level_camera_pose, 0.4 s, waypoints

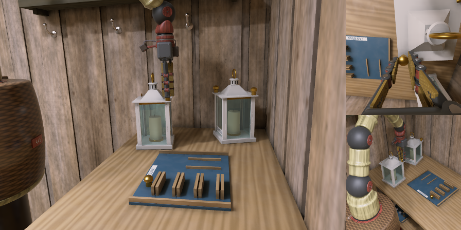R -25 139 1001, 0 100 0, 7 0 100, 23. Base. Camera 365, -1 22 97, 100 4 0
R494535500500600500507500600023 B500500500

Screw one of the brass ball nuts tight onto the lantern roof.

R493535501500600499581501559000
